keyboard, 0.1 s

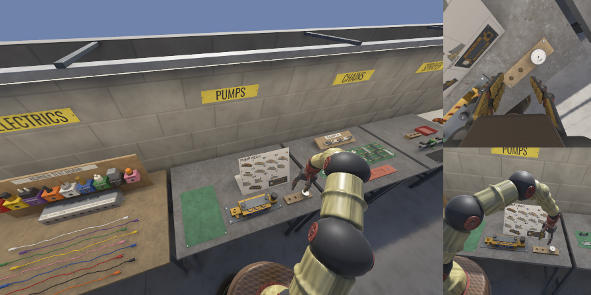R 541 922 549, 0 100 0, 91 0 -41, 63. Base. Camera 1058, 0 69 72, 100 0 0

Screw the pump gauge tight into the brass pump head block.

> d13 f5 w1 q10
